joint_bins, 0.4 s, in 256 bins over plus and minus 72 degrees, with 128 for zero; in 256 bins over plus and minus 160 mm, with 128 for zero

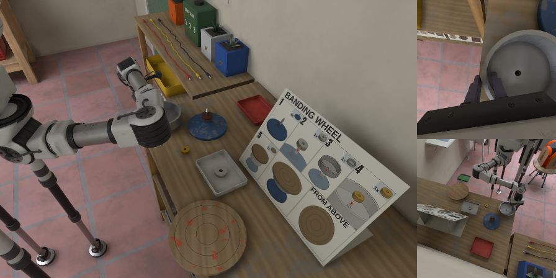R joints 13 99 -92 124 -100 79 -107, 557 344 36, 23 18 -95, 63 -77 1, 24. Torso joints 569. Base. Camera 680 -591 766, 8 70 -71, 99 -12 0

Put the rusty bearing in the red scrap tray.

130 133 138 127 137 134 127 56 128 128 128 128
